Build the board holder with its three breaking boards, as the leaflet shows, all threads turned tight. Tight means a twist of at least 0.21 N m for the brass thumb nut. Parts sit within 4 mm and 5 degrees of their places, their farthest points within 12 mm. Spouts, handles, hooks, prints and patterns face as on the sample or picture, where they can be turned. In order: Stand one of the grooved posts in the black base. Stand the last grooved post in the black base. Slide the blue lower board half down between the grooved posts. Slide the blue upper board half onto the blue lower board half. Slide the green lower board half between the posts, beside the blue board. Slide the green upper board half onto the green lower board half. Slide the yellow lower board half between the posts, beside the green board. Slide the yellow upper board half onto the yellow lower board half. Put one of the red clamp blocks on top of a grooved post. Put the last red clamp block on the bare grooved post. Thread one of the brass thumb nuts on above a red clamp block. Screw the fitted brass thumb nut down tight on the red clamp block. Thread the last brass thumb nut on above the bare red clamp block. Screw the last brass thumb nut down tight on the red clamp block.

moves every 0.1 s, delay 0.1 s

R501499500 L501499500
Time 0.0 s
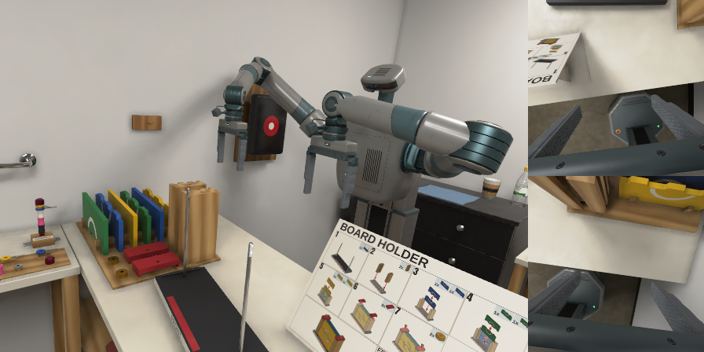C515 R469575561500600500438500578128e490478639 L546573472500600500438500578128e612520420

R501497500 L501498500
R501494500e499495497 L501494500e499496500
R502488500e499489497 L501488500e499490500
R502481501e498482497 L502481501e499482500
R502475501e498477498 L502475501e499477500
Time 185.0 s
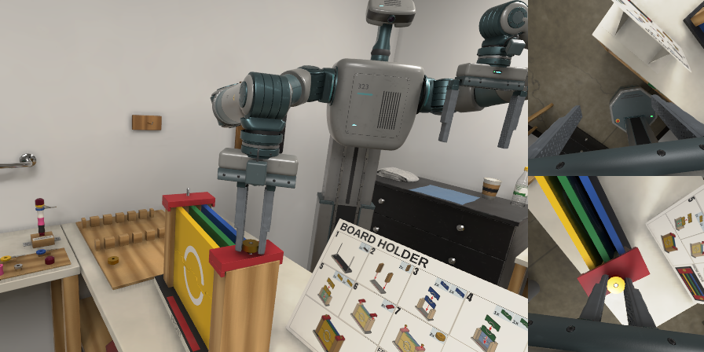C515 R494572383500600500599500489029e476512466 L620521438500600500400500508128e703467451

R501499501499563500500e505504497
R501499501500567500500
R501499501500568500500
R501499501500569500500
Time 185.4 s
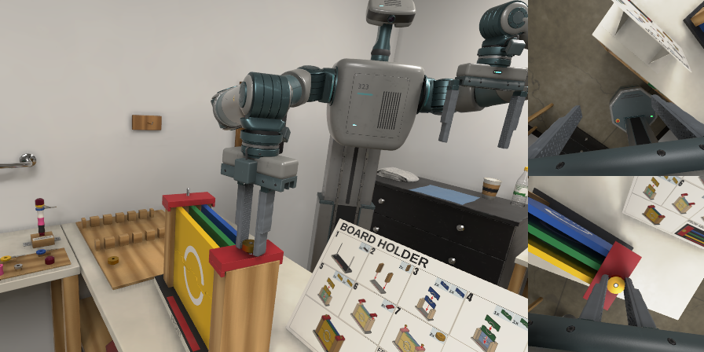C515 R494572383500600500573500432029e477514466 L620521438500600500400500508128e703467451

R501499501500569500500
R501499501500569500500
R501499501500569500500
R501499501500569500500
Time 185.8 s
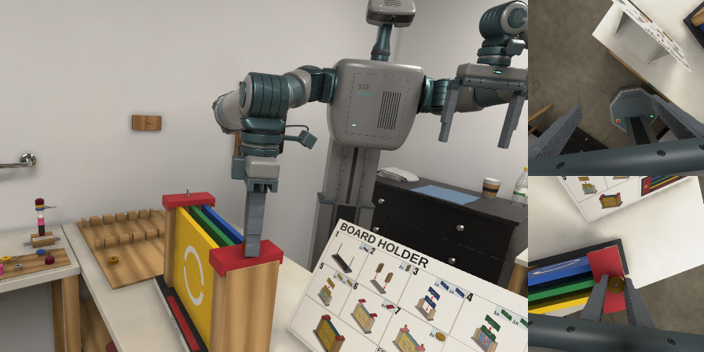C515 R494572383500600500504500400029e478517466 L620521438500600500400500508128e703467451

R501499501500569500500e508505497
R501499501500569500500
R501499501500569500500
R501499501500569500500
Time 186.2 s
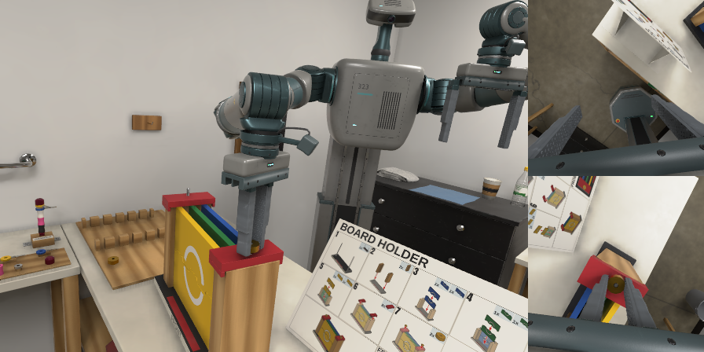C515 R494572383500600500432500426029e479519466 L620520438500600500400500508128e703467451

R501499501500569500500
R501499501500569500500
R501499501500569500500
R501499501500569500500
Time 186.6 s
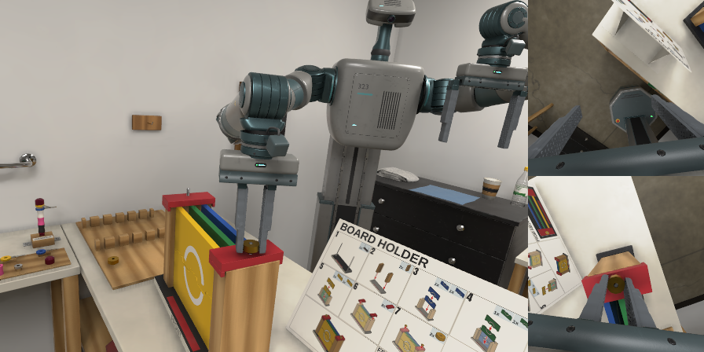C515 R494572383500600500400500496029e482522466 L620521438500600500400500508128e703467451

R501499501500569500500e511506496
R501499501500569500500
R501499501500569500500
R501499501500569500500
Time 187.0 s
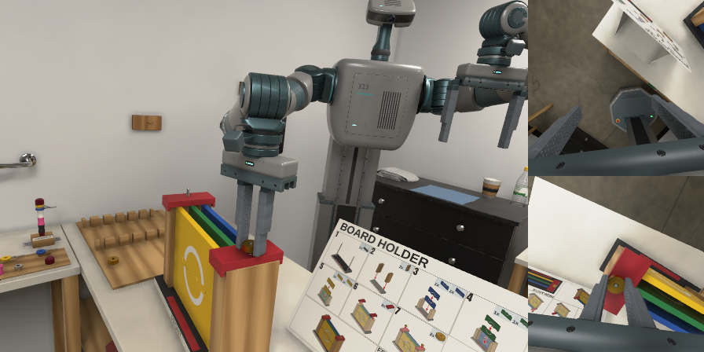C515 R494572383500600500426500568029e484525465 L620521438500600500400500508128e703467451

R501499501500569500500
R501499501500569500500
R501499501500569500500
R501499501500569500500e514506496
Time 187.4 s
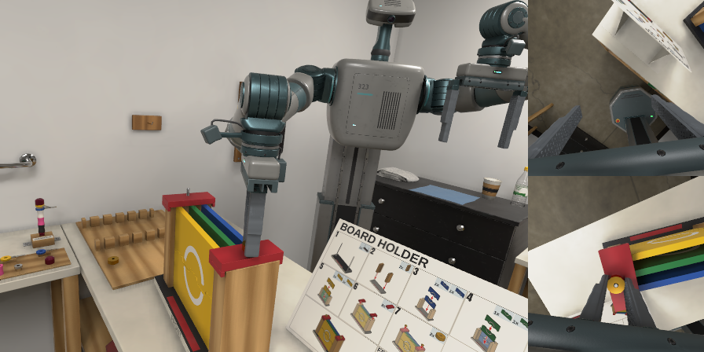C515 R494572383500600500486500599029e488529465 L620521438500600500400500508128e703467451

R501499501500569500500
R501499501500557500500
R501499501500536500500
R501499501500517500500
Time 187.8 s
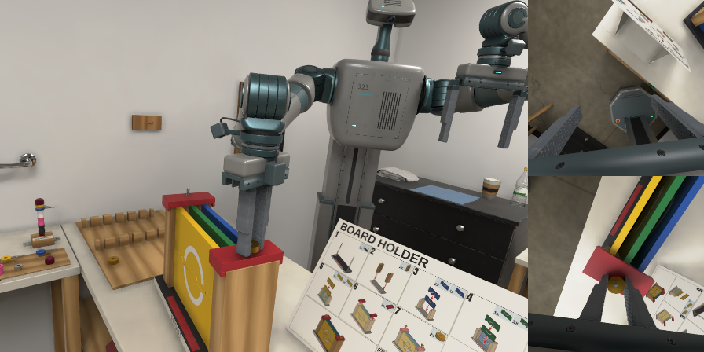C515 R494572383500600500566500575029e492532464 L620521438500600500400500508128e703467451

hold
hold
hold
R501499501500500500513
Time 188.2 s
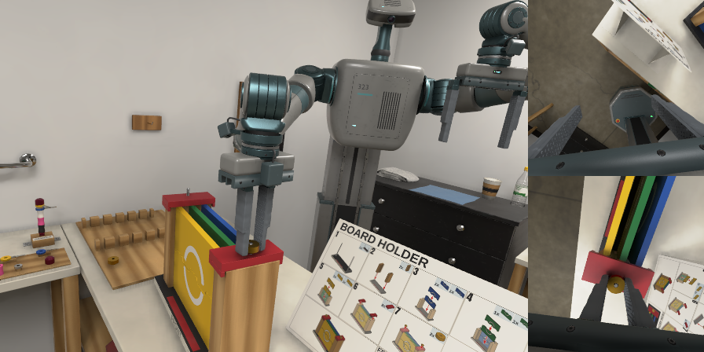C515 R494572383500600500577500564029e493532464 L620520438500600500400500508128e703467451

hold
hold
hold
hold
hold
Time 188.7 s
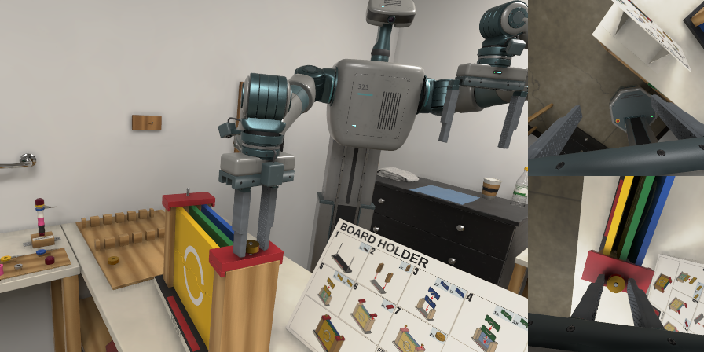C515 R495572383500600500577500564042e493532464 L620521438500600500400500508128e703467451

R500499502500496500500
R500499502500478500500
R500499502500457500500
R500498502500441500500
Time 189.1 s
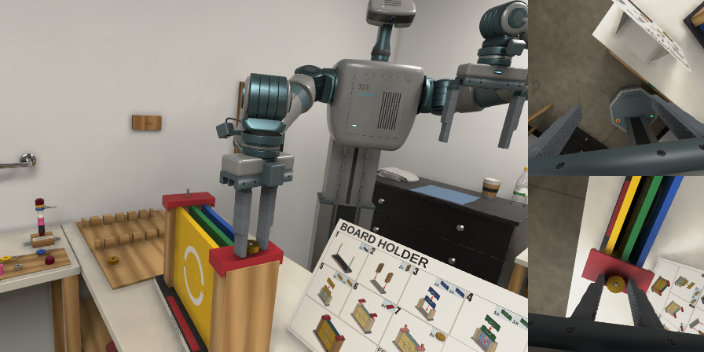C515 R495572383500600500572500569042e493532464 L620521438500600500400500508128e703467452

R500498502500434500500
R500498502500432500500e488486500
R500499502500432499500
R501499501500431499500
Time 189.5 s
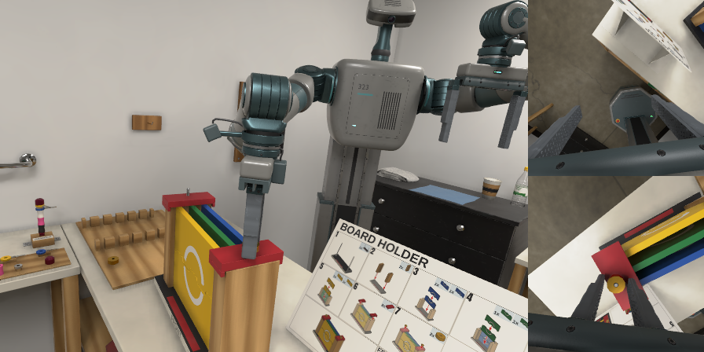C515 R495572383499600500501500600042e489530465 L620521438500600500400500508128e703467451

R500499502500431499500
R501498501500431500500
R500498502500432500500
R501499502500432500500
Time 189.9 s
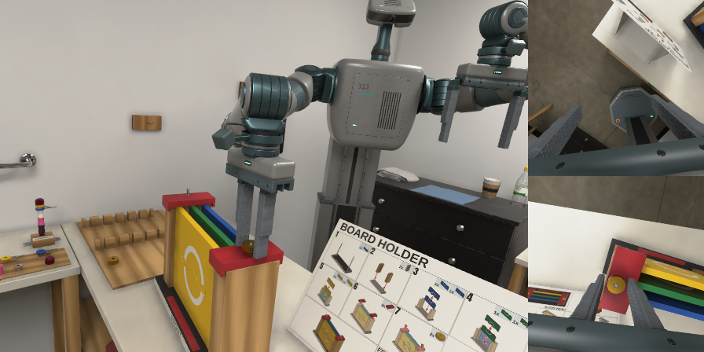C515 R495572383500600500437500578042e485526465 L620521438500600500400500508128e703467451

R501499501500431500500
R500499501500431500500
R500498501500431500500e495486498
R500499502500431500500
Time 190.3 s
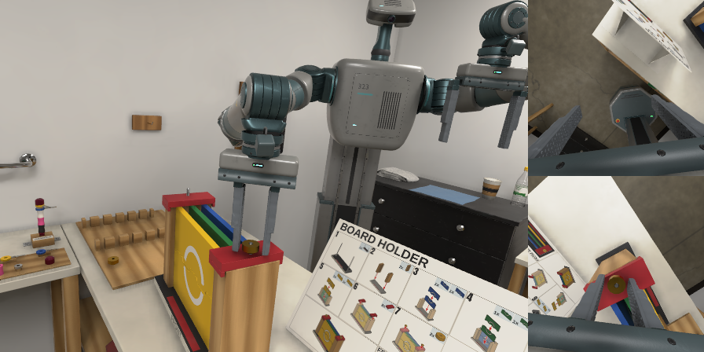C515 R495572383500600500400500501042e482523466 L620521438500600500400500508128e703467451

R501498502500431500500
R501499502500431500500
R500499502500431500500
R500499501500431500500
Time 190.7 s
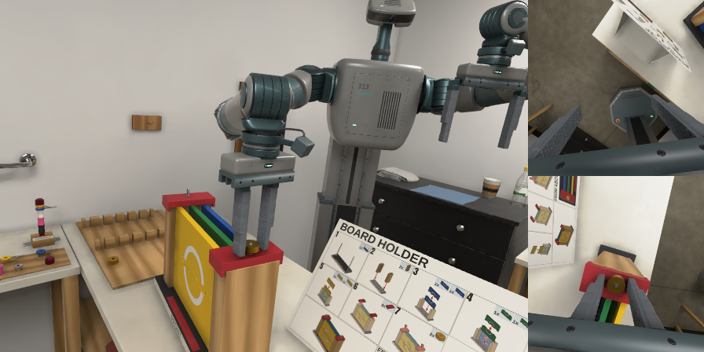C515 R495572383500600500429500430042e480520466 L620521438500600500400500508128e703467451

R500498501500432500500
R501498501500432500500
R501499502500431500500
R501499502500431500500
